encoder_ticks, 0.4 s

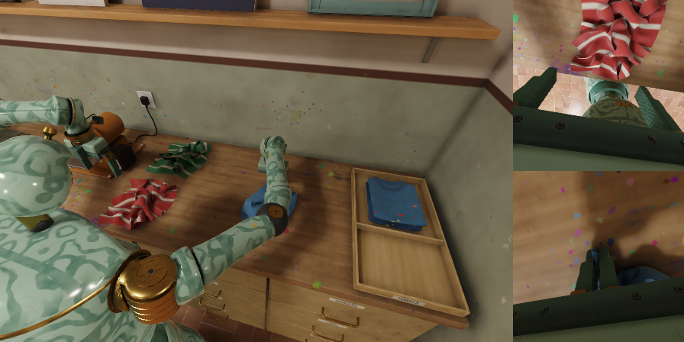R joints 93 40 -71 61 -139 104 -14, 680 -354 19, 19 0 -98, 0 -100 0, 5. L joints 143 42 -96 121 163 -114 115, 383 155 218, 1 0 -100, -2 -100 0, 110. Torso joints 219. Base. Camera -17 -499 738, 70 22 -68, 29 -96 -1
3106,2501,1240,2742,463,3232,1889,5,3675,2531,960,3427,3901,751,3351,110,219,0,0,2048

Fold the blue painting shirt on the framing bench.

3147,2571,1255,2887,453,3263,1945,7,3641,2541,1012,3440,3854,748,3249,110,219,0,0,2048
